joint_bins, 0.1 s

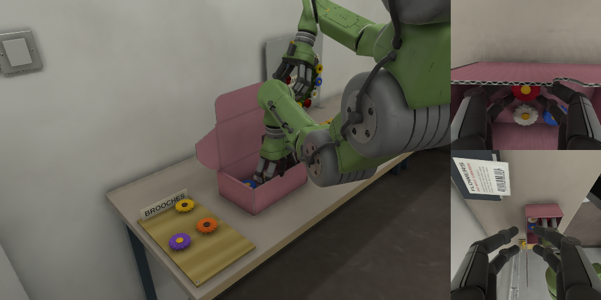R joints 12 20 59 30 152 146 -59, 601 -188 217, 0 49 -87, -100 1 0, 23, tips 18 -19 146, 18 20 146, -18 20 146, -18 -20 146. L joints -29 19 15 65 138 122 76, 509 -35 11, 0 0 -100, 0 100 0, 45, tips 19 31 147, 18 -30 147, -18 -28 147, -18 28 147. Torso joints 714. Base. Camera -17 548 516, 71 -55 -45, -64 -76 -8

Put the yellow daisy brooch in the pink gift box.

128 128 128 128 128 128 128 47 128 128 128 128 128 128 128 128 128 128 128 128 128 127 128 129 128 129 127 96 128 128 128 128 128 128 128 128 128 128 128 128 128 128 128 128
